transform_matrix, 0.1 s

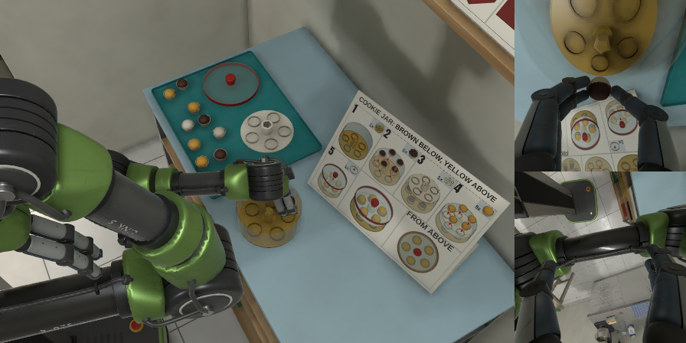R 276 -198 1496, 0 0 -100, 100 0 0, 126, tips 0 -75 146, 12 74 147, -12 74 147. L 664 166 906, 28 -2 -96, 7 100 0, 29, tips 0 23 145, 12 -23 146, -12 -23 147. Base. Camera 501 -460 2037, 8 54 -84, 99 -17 -2
right matrix: 0.000 1.000 -0.003 0.276 1.000 0.000 0.000 -0.198 0.000 -0.003 -1.000 1.496; gripper: 0.126; thumb: 0.000 -0.075 0.146; index: 0.012 0.074 0.147; middle: -0.012 0.074 0.147
left matrix: -0.957 0.072 0.281 0.664 0.069 0.997 -0.021 0.166 -0.282 0.000 -0.960 0.906; gripper: 0.029; thumb: 0.000 0.023 0.145; index: 0.012 -0.023 0.146; middle: -0.012 -0.023 0.147
base: 0.000 0.000 0.000

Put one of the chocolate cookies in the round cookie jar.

right matrix: 0.000 1.000 -0.003 0.276 1.000 0.000 -0.003 -0.198 -0.003 -0.003 -1.000 1.496
left matrix: -0.956 0.080 0.282 0.665 0.079 0.997 -0.015 0.166 -0.282 0.008 -0.959 0.868; gripper: 0.014; thumb: 0.000 0.020 0.145; index: 0.012 -0.020 0.146; middle: -0.012 -0.019 0.146
